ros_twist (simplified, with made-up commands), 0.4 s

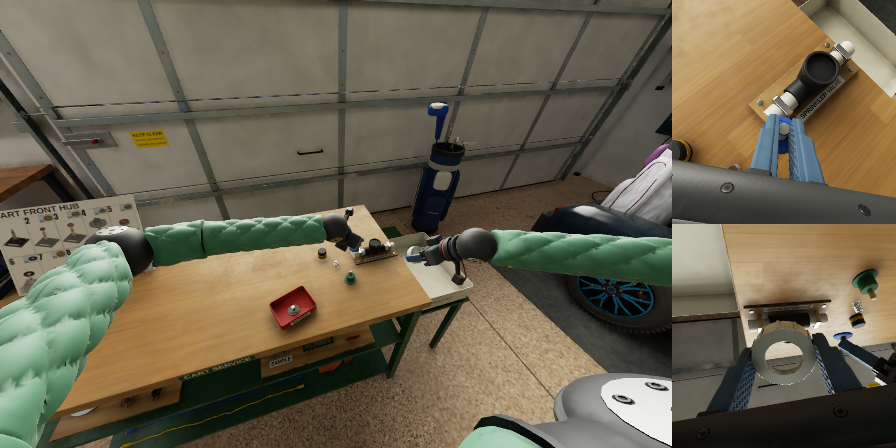R 584 -411 155, 63 25 -73, -34 94 3, 55. L 729 -245 109, 38 -48 -79, -79 -62 -1, 11. Head -14 38. Camera 145 -27 698, 76 -19 -62, -24 -97 0

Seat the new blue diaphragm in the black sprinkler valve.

right_twist: {linear: {x: 0.000, y: 0.000, z: 0.000}, angular: {x: 0.00, y: 0.00, z: 0.00}}
right_gripper: {position: 0.044}
left_twist: {linear: {x: 0.059, y: -0.199, z: 0.001}, angular: {x: 0.04, y: 0.03, z: -0.12}}
left_gripper: {position: 0.008}
head: {pan: 0.00, tilt: 0.00}
